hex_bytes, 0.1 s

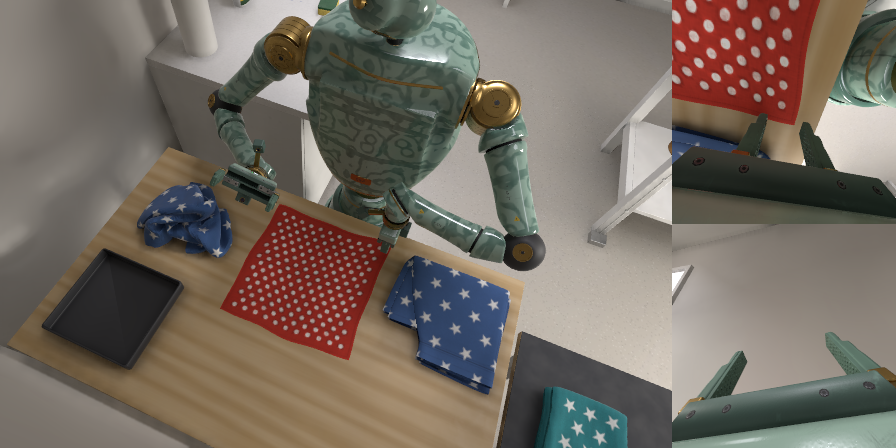R -157 725 489, -1 -68 -73, -91 -30 29, 110. L 198 1047 556, 1 100 0, 38 -1 92, 46. Base. Camera 1090, 4 86 50, 100 -5 0

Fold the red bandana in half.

7C16E981E9EB7CF79000080080080080080080094F800800800
